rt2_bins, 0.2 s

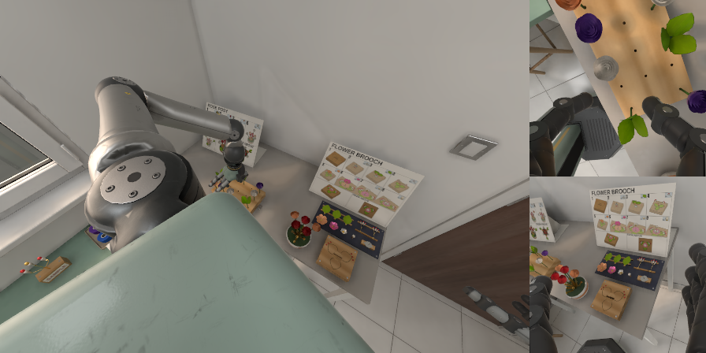R 474 -236 442, 55 71 -44, 68 -69 -25, 126, tips 0 -75 145, 23 74 147, 0 74 147, -23 74 147. L 310 518 197, -3 20 -98, 97 -22 -7, 48, tips 0 33 145, 23 -103 129, 0 -32 147, -23 -102 129. Base. Head 49 52. Camera 102 58 866, 40 46 -79, 76 -65 0

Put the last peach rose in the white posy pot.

0 128 128 128 128 128 128 0 128 128 128 128 128 128 128 128 128 128 128 128 112 168 123 132 129 102 157 128 128 128 128 128 128 128 128 128 128 128 128 128 128 128 128 128
